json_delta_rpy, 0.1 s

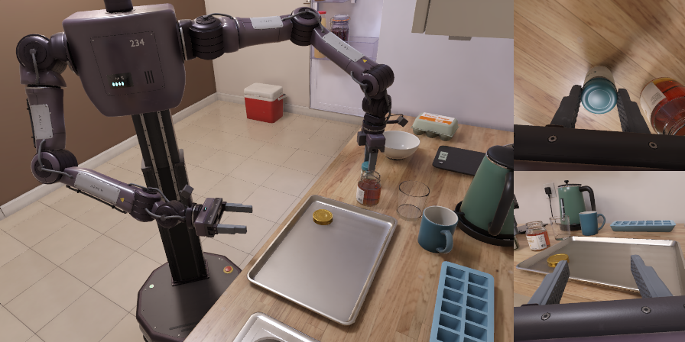R 443 235 88, 38 92 0, 92 -38 1, 73. L 270 681 69, 0 0 -100, 97 -24 0, 42. Camera 1154 148 684, -83 15 -53, 22 97 -7

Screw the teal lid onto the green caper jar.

{"left": {"position": {"x": 0.0, "y": 0.6, "z": -0.3}, "grip": 0.62}}
